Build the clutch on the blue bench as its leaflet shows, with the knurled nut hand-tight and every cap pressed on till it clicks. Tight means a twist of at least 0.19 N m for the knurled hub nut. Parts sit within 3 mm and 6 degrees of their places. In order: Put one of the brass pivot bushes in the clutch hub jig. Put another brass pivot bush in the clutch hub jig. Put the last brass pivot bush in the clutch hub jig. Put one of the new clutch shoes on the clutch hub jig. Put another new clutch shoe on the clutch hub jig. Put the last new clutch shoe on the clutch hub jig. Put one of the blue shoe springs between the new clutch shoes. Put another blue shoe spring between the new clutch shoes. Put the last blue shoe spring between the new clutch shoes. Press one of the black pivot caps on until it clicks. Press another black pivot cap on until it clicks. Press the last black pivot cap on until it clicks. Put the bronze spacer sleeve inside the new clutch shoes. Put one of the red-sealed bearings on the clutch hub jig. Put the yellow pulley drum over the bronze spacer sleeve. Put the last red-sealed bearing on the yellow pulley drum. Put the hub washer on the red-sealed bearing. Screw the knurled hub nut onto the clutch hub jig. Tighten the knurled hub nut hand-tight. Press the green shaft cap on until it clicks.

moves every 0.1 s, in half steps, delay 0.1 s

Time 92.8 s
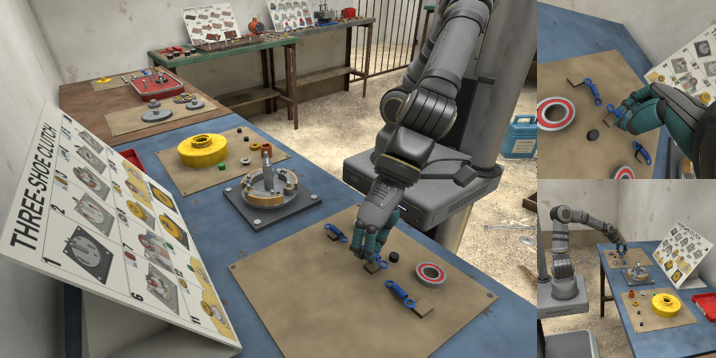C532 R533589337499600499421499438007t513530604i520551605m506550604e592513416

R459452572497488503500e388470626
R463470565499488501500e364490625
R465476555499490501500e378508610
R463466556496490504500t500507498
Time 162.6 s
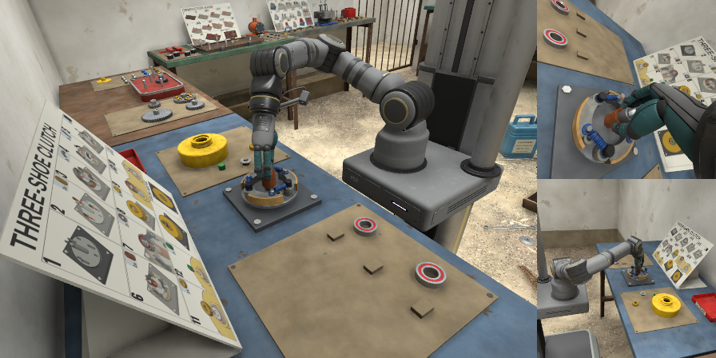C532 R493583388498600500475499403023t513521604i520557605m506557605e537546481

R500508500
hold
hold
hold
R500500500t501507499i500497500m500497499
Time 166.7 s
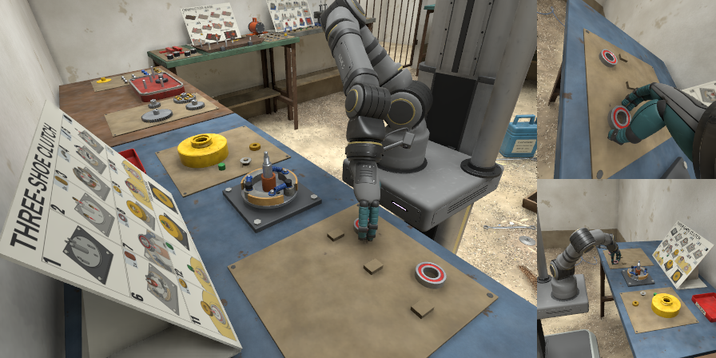C532 R537596358500600500475500403047t512509604i520569605m506569605e543523458

hold
Rt500506500i500495500m500495500
hold
Ri500495500m500495500
Rt500505500i500495500m500495500
Rt500499500i500495500m500499500
Rt500503499i500499499m500498499
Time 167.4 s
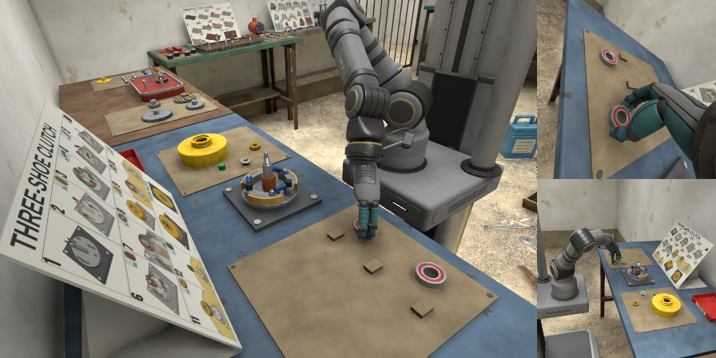C532 R537596358500600500475500403038t513514605i520564605m506565606e543523458

Rt501509498i499497499m500496498
Rt501516497i499496499m499494498
Ri499494500
R500496500i499493499m500493499
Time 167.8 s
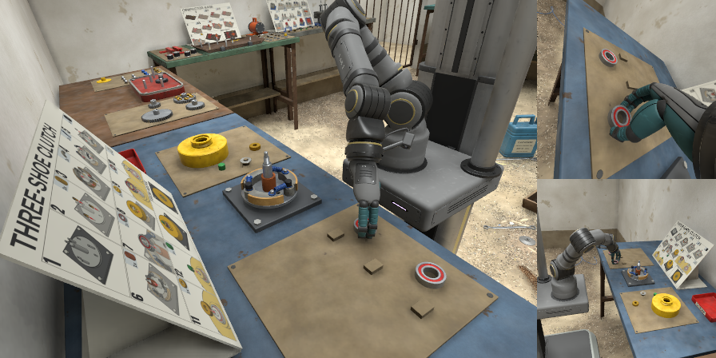C532 R537596358500600500475500403036t513515604i520564605m505564605e543523458

R494484503t501513498
R486462509
R468442522m500493498
R446428537
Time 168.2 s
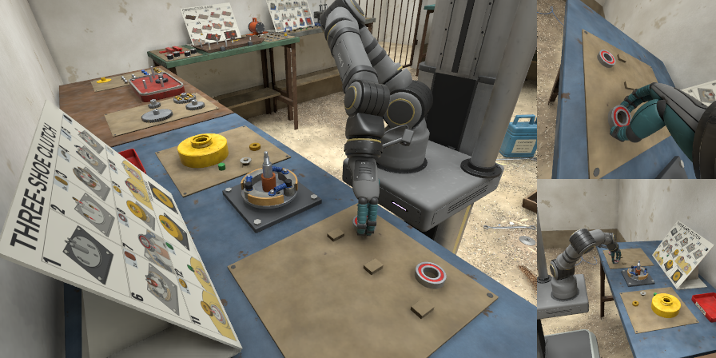C532 R536592359500600500475500403036t513515604i520563605m506563605e542525462

R426426548
R416428556
R414430559
R411430562
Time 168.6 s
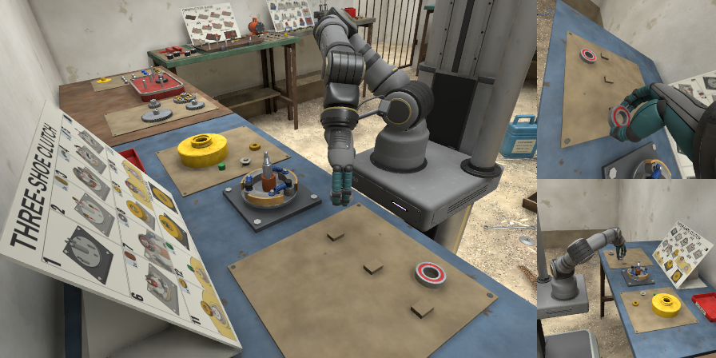C532 R525581366500600500475500403036t513515604i520563605m506563605e541531470

R411432562
R408434562e489530517
R409440560
R408450562
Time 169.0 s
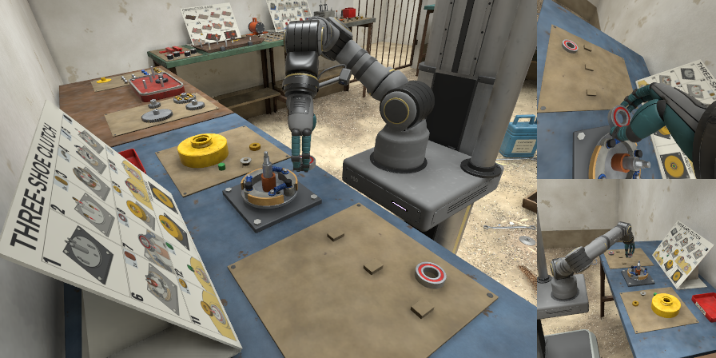C532 R507567378500600500475500403036t513515604i520563605m506563605e539538476

R419474553
R442506538
R467524521
R485522510
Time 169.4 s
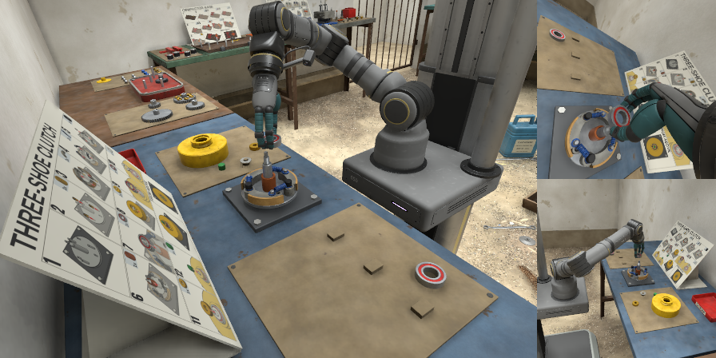C532 R494564387500600500475500403036t513515604i520563605m505563605e537541477

R494512503
hold
hold
hold
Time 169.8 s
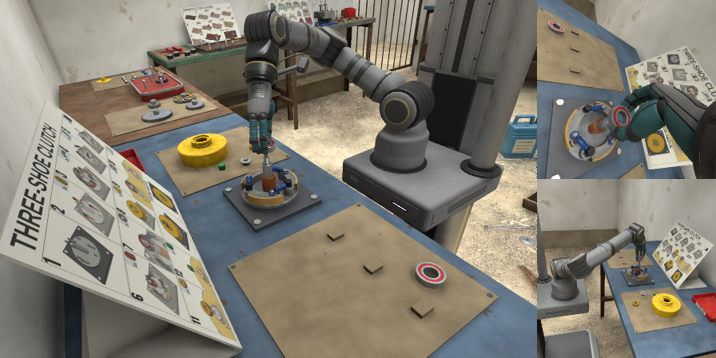C532 R493566388500600500475500403036t513515604i520563605m505563605e537542477

R500516500499500501500
R501534499
R500540500
R500534500
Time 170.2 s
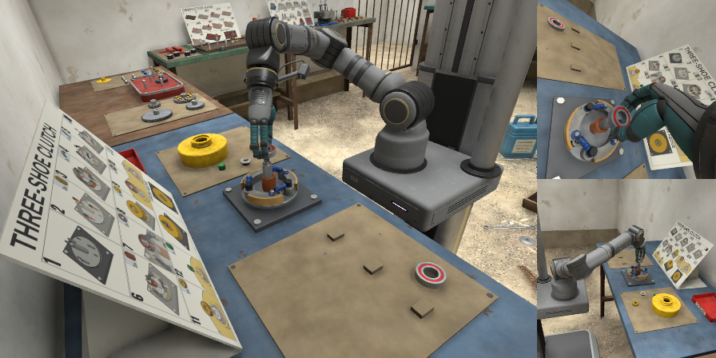C532 R493570388499600500475499403036t513515604i520563605m505563605e537542478

R500526500
R499520499
R499524499e496514507
R500530500
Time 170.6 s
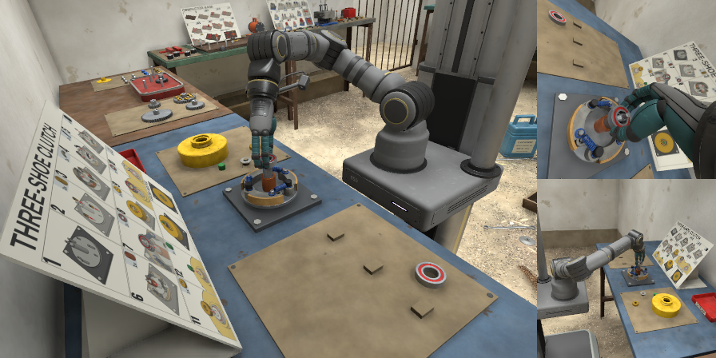C532 R493575388499600499475499403036t513515604i520563605m505563605e537544479

R500532500
R500526500
R500518500
R500512500
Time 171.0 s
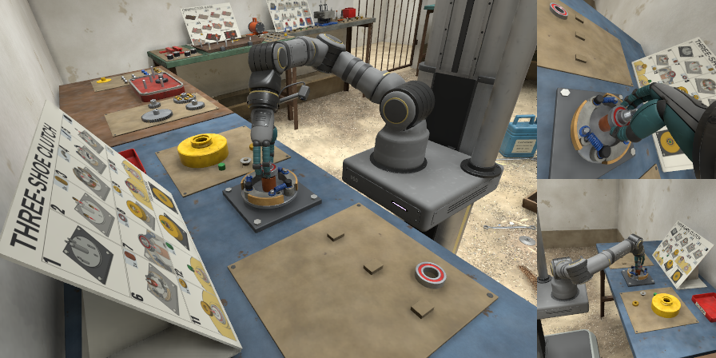C532 R493580388500600499475499403036t513515604i520563605m505563605e537546480

hold
hold
hold
R500500500t500511499i500495500m500495499
Rt500504500i500498500m500498500
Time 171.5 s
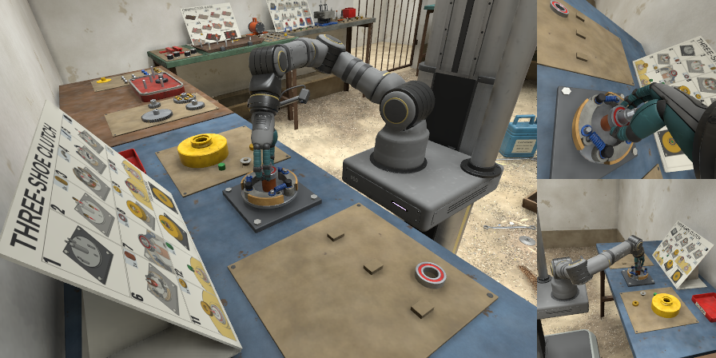C532 R493581388499600499475499403036t513515604i520563605m505563605e537546481

Rt500499500i500501500m500501500
Rt500499500m500501500
R499494499t500498500i500502500m500502500
R499486499t500498500i500503500m500502500
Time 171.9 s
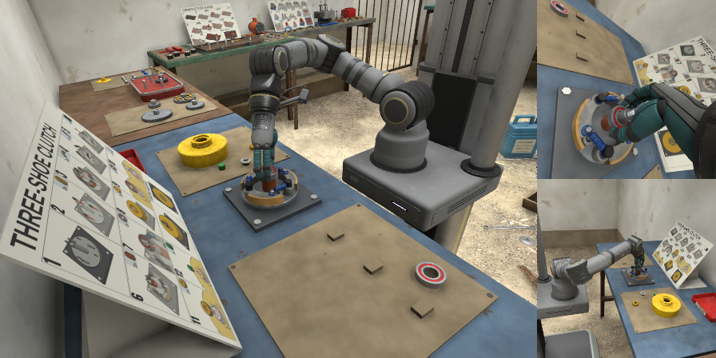C532 R493581388499600499475499403040t512513605i520565605m506565606e537546481

R500466500t500494500i500506500m500506500
R497446503i500506500m500506500
R490426510
R479422525
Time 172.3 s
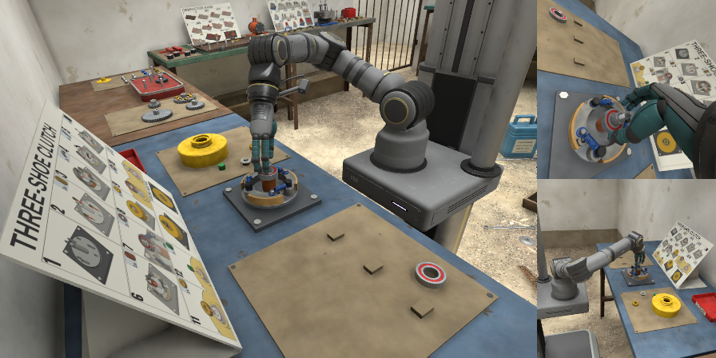C532 R493573388499600500475499403051t512507605i520571605m506571606e537544479

R459442549e499504501
R438474574t501500500
R424498588
R422510591
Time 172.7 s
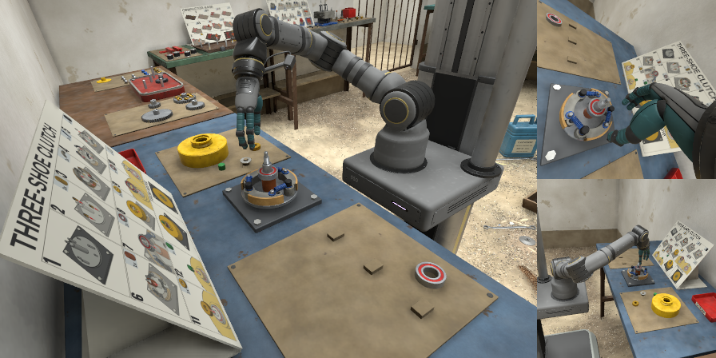C532 R485566397499600499475499403052t512507605i520571605m506571606e537544480

R422514591
R423516592e487526502
R423516592e483526495
R423516592e478522488
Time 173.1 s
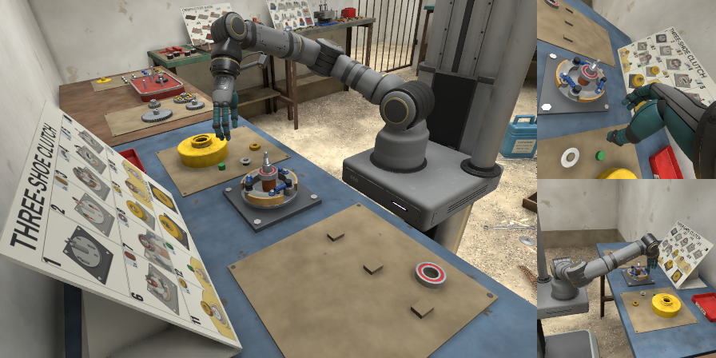C532 R469568416500600499475499403052t513507605i520571605m506571606e535550481

R422516591e475516479
R423518590e471512470
R426522587e468510461
R430524582503500500500e463510446
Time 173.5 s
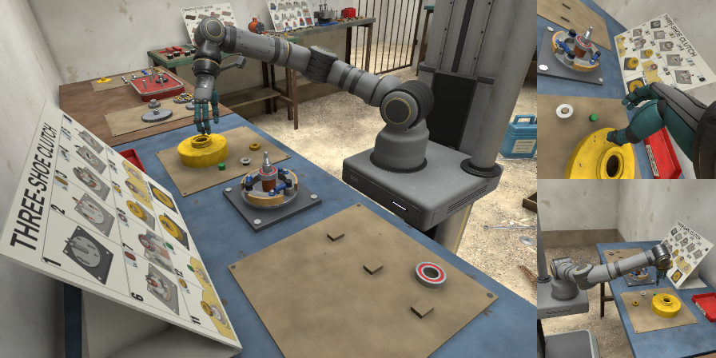C532 R457571430500600499475499403052t513507605i520571605m506571606e532552478

R445528566
R463530545
R479524525
R489514509
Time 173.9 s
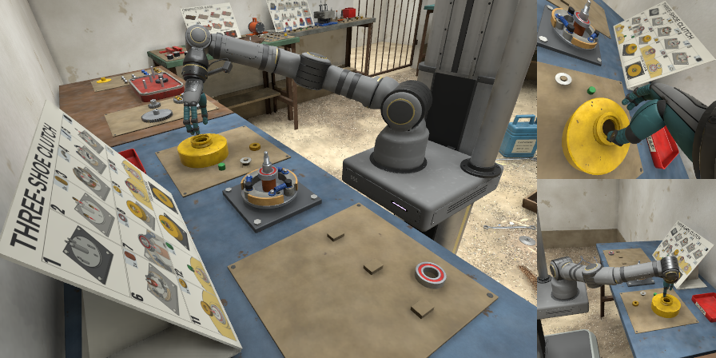C532 R448576442500600499475499403052t513507605i520571605m506571606e526554470

hold
hold
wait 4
R501498499
hold
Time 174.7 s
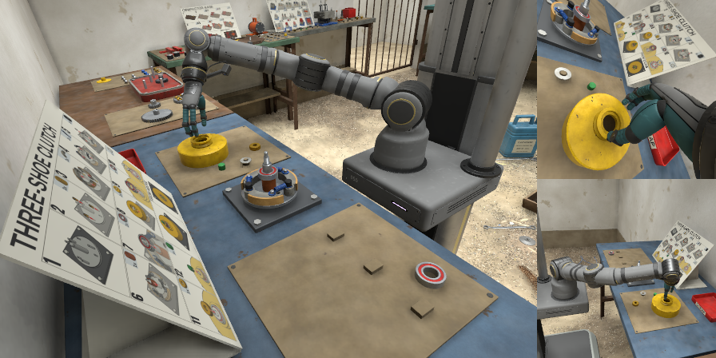C532 R447578442500600500475500403052t513507605i520571605m506571606e525555469

hold
hold
R499514501t500495500i500506500m500506500
R497530503t500494500i500507500m500507500
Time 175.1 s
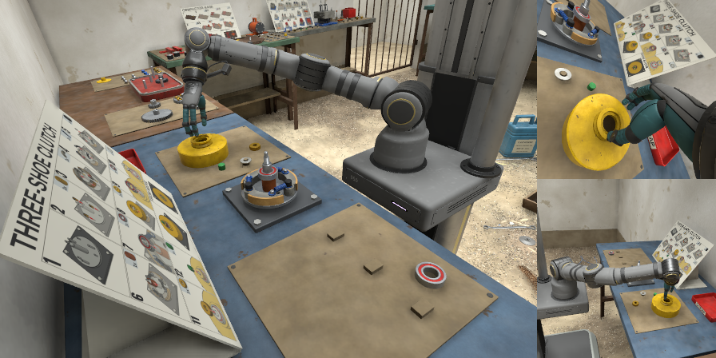C532 R448578442500600500475500403053t513506605i520572605m506572606e525555469

R497542503
R499542501t500497500
R500532500
R501520499
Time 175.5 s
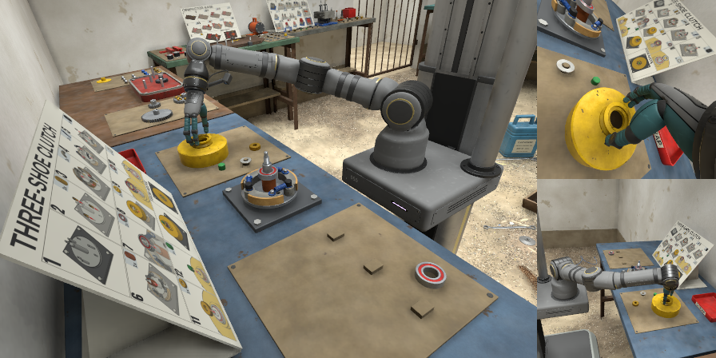C532 R447584443500600500475500403064t513501605i520578605m506578606e526558472

R499510499
hold
hold
hold
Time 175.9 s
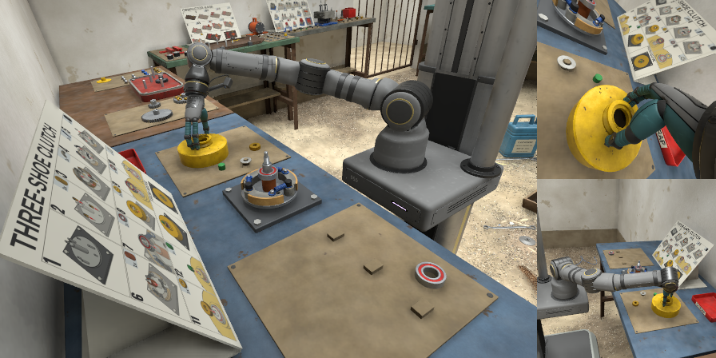C532 R447586442500600500475500403065t513501605i520578605m506578606e526559473

Rt500502500i500497500m500498500
Rt500505500i500495500m500495500
hold
R500500500t500505500i500495500m500495500
Rt500504500i500495500m500495500
Rt500499500i500495500m500495500
Rt500501500i499500500m500499500
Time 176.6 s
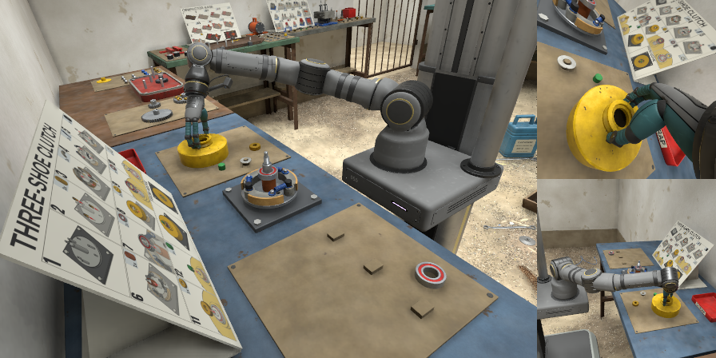C532 R447586442500600500475500403052t513506605i520571605m506571605e526559473

Rt500512500i499495500m500495499
Rt501525497i499490499m500490498
Rt502532494i499485498m499486496
R501498499i499485498
Rt502531493i499483498m500484496
R501496499
R500492500
R501488499
R501482499
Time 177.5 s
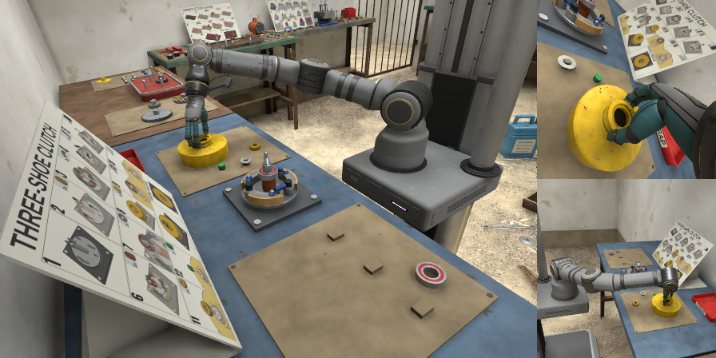C532 R447586443500600500475500403050t513508605i521570605m505570605e526559473

R503474497
R511458486500496500500
R525444471500492500500
R544428448500486500500
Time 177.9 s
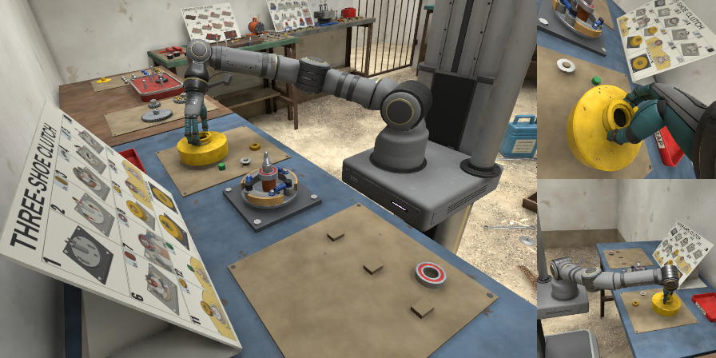C532 R448583442500600500476500403050t513508605i521570605m506570605e526558472

R562424429500482500500e516476512
R573428415500478500500
R577434410500476500500
R578438409499474499500
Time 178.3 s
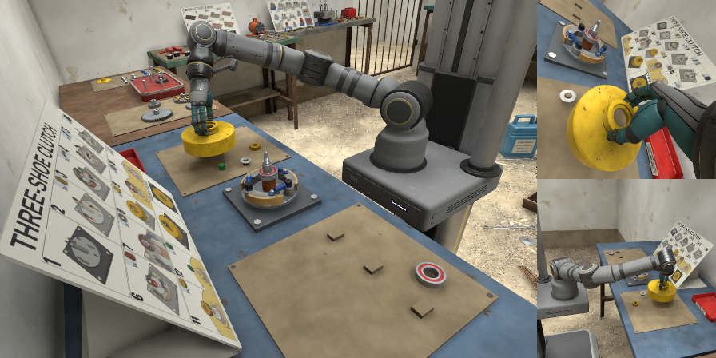C532 R457572431500600500486500401050t513508605i521570605m506570605e529553474

R580438408499474499500
R580438408499472499500
R580438408500472500500e498480476
R580440408500472500500e494482469
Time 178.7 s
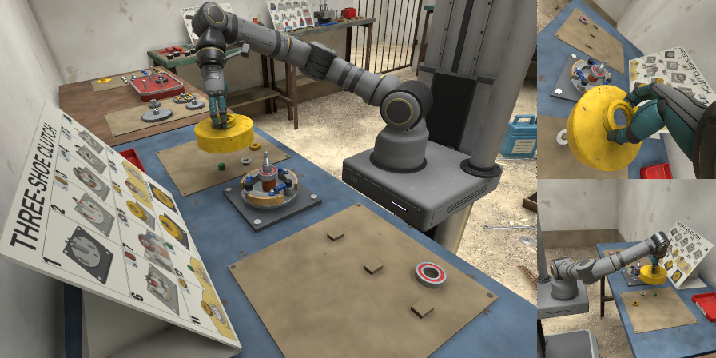C532 R471562414500600500502500400050t513508605i521570605m506570605e530548473

R578442406499474499500e495480465
R578452406499476499500
R577466410499478499500
R561494431500482500500
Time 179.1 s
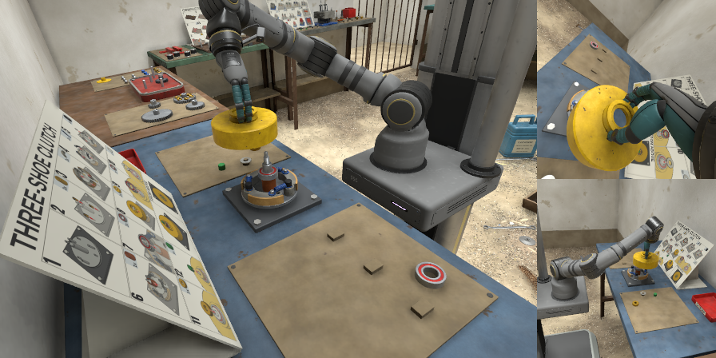C532 R486552395500600500520500402050t513508605i521570605m506570605e529543465

R540518455500488500500
R518524478
R506516494
hold
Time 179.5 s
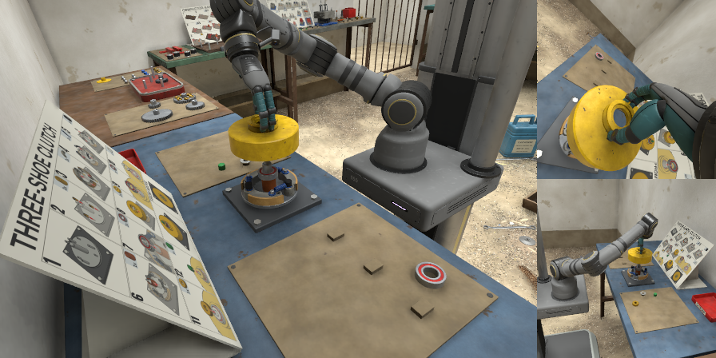C532 R493555388500600501526501404050t513508605i521570605m506570605e528544465

hold
R500494500
hold
hold
R500516500500500497500
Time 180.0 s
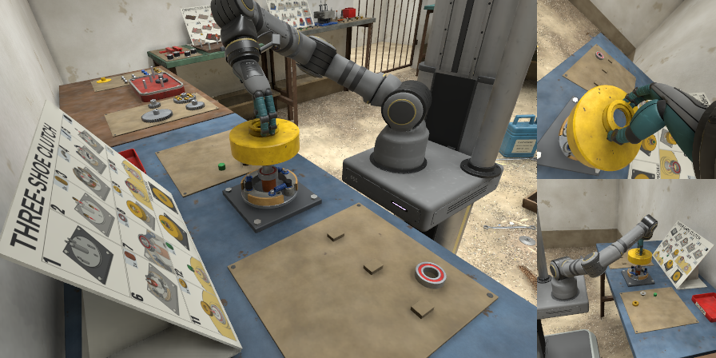C532 R493556388500600500526500404050t513508605i521570605m506570605e528544465

R499542501
R499562501500500497500e493536521
R500566503
R501560501
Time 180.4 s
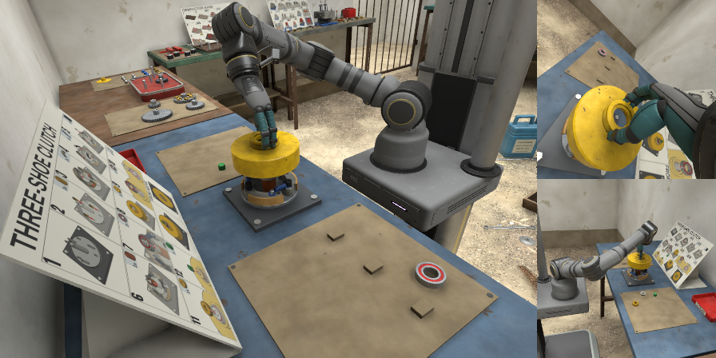C532 R493564388501600500526500404050t513508605i521570605m506570605e527547467

R501550501
R503536500
R501524501
R500516500
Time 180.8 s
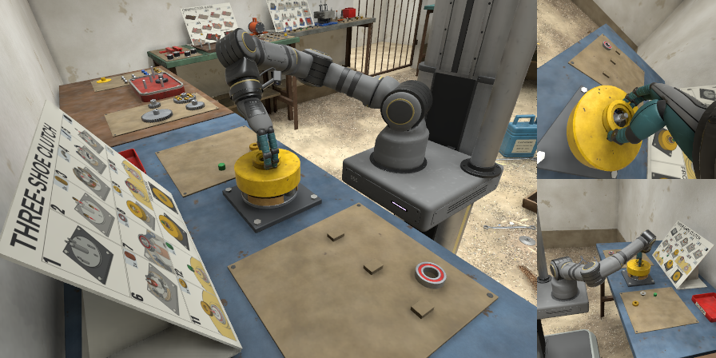C532 R493574388502600500526500404050t513508605i521570605m506570605e527553471

R500514500
R500512500
R501508501t503531493i497483498m500485497
R501506501
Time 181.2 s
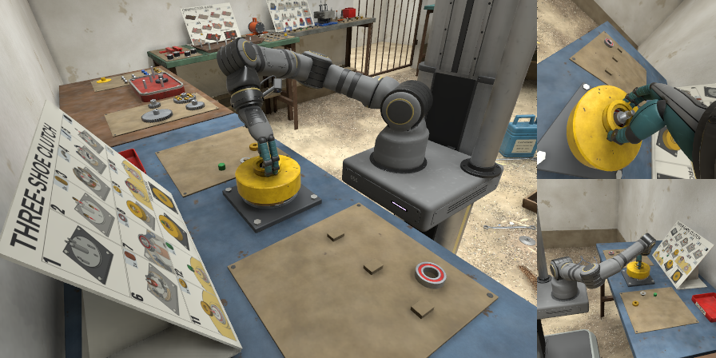C532 R493578388502600500526500404050t513508605i521570605m506570605e527554472

R500504500
hold
hold
hold
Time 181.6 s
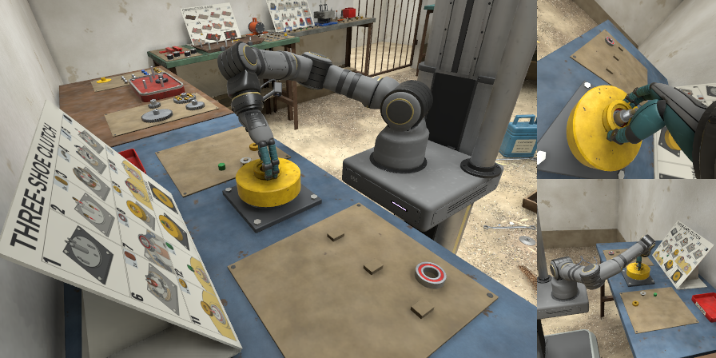C532 R493579388502600500526500404050t513508605i521570606m506570605e527555472

hold
hold
R501494501
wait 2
R501500501t501516498i498491499m500492499
Rt499500500i500499500m500499500
Rt500499500i500501500m500501500
R501498501t500499500i500502500m500502500
R500494503t501499500i500502500m500502500
R499486501t501498500i500503500m500503500
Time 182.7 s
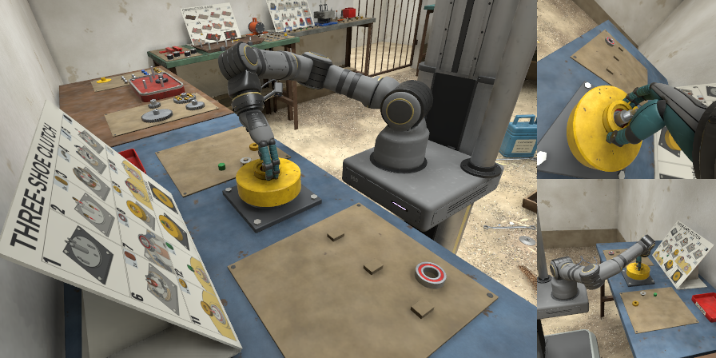C532 R493579388502600500526500404055t513505605i521573605m505573606e527555472

R500466500t500492500i500508500m500508500
R504446496t500494500m500508500
R522440480t499496500i499504500m500504500e500474480
R543448458i499499500m500499500e498474476
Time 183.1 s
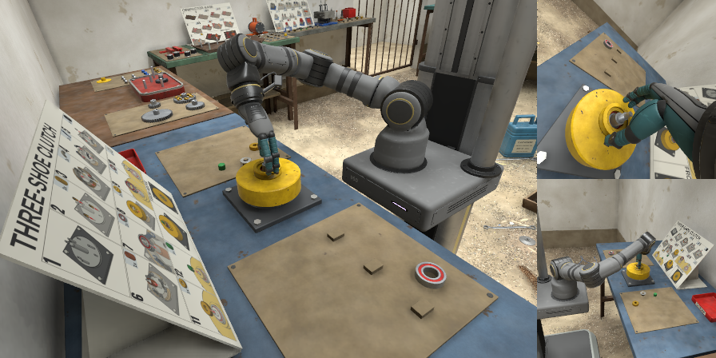C532 R493574388501600500526500404067t513500605i521579606m505579606e527552471

R565470435t500501500e498478476
R579490423t500501500e498478476
R587506417e497480475
R589512416e496480472
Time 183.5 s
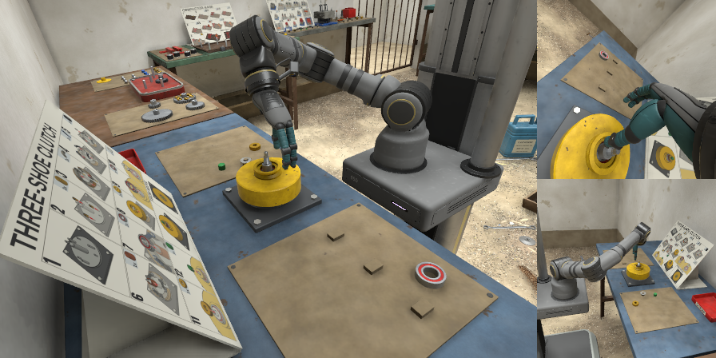C532 R503568378501600501526500404066t513500605i520578606m505579606e527548467

R589516416e495480462
R589516416499500501500e495478456
R589516416
R589514416
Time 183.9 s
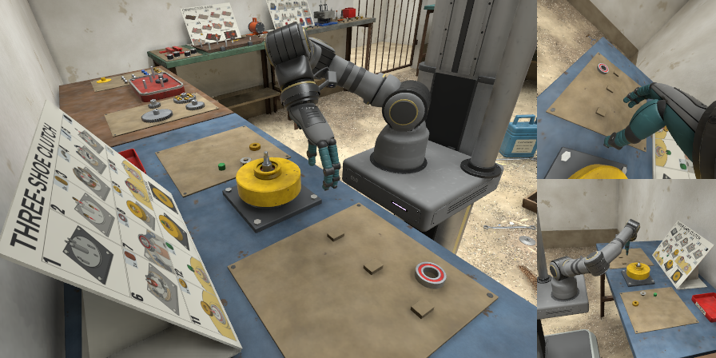C532 R519570363501600501526501404066t513500605i520578606m505579606e526544460

R589516416
R589516416
R589518416
R586522416e509478423
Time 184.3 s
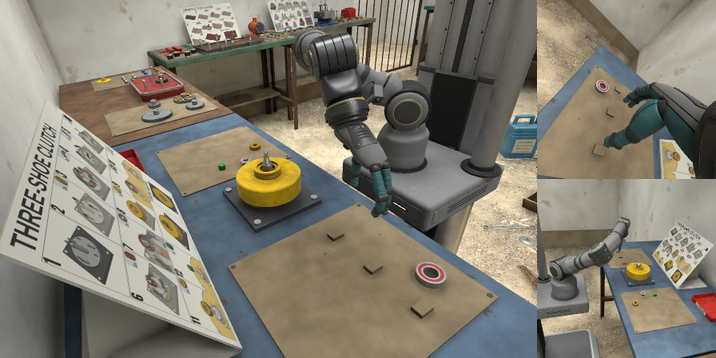C532 R537574346501600501526501404066t513500605i520578606m505579606e527537446

R580534422e511486422
R572544430499498501500e511492428
R553550448e509496447
R532548470e505500466
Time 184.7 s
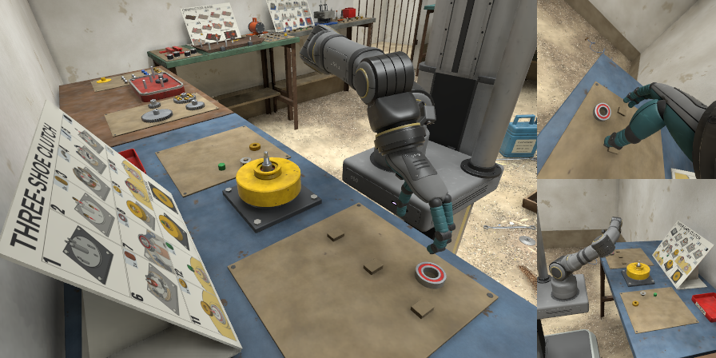C532 R551580332500600501527501404066t513500605i520578606m505579606e529534433

R512536487497500500500e500504486
R504520496
hold
hold
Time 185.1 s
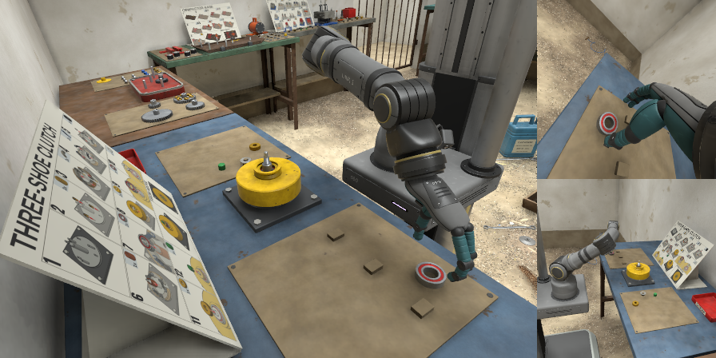C532 R554586329500600500527500404066t513500605i520578606m505579606e529535431

hold
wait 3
R496498502
hold
hold
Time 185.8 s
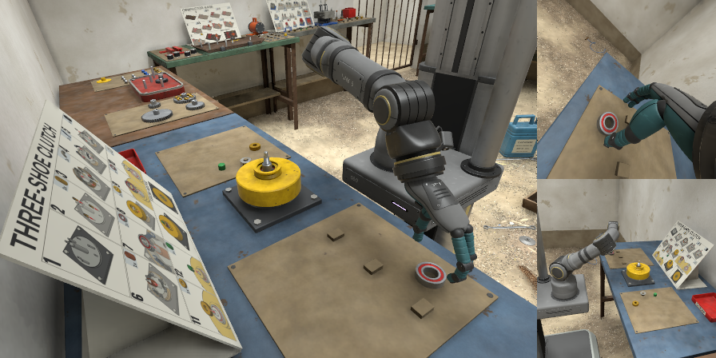C532 R554586329500600500527500404066t513500605i520578606m505579606e529535431

hold
R500516500t500502500i500498500m500498500
R500530500t500508500i500493500m500496500
R500540500t500504500i500496500m500496500
R499540501t500504500i500496500m500495500
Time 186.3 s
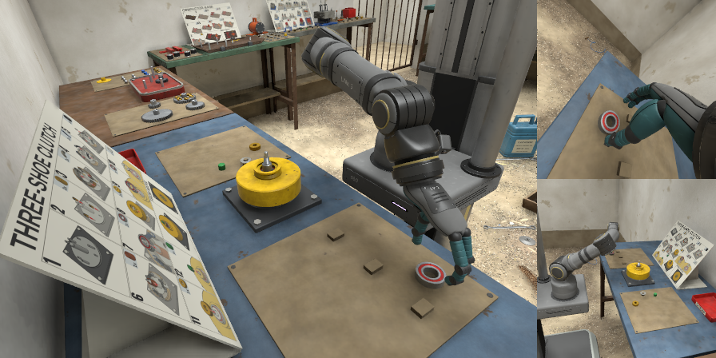C532 R554588329500600500527500404062t513502605i520576606m505577606e529535431

R499532501t500504500i500496500m500495500
R499520501m500495500
R500510500t499500500i500501500m500499500
Rt500508500i500497500m500495499
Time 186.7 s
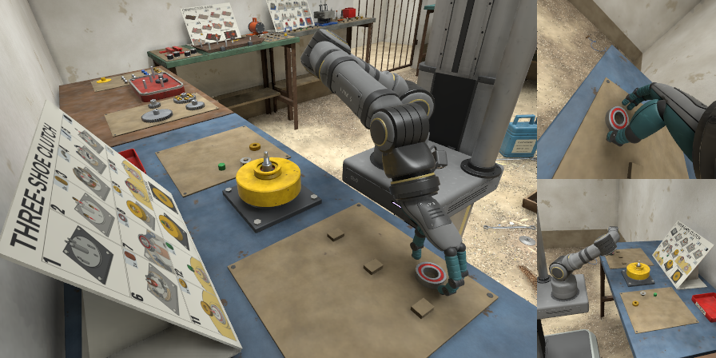C532 R554594329500600500527500404051t513507605i520571606m505571606e529536430

Rt500501500i500499500m500499500
R499498501t500506499i500497499m500496499
Rt500498500i501500500m500501500
Rt500501500i500498500m500497500
Rt500504500i500495500m500495500
